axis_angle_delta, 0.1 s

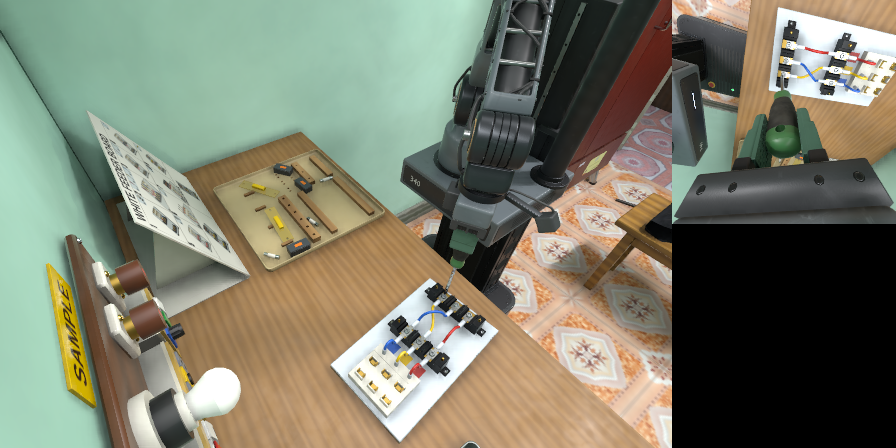R 369 232 1016, 0 2 -100, 89 45 1, 31. Base. Camera 796 447 1484, -41 -56 -72, -81 58 0

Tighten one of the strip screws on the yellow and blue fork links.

position: -0.1 0.0 -0.7; rotation: 0.00 -0.01 -1.00 29.9; gripper: 2.2
base: 0.0 0.0 0.0
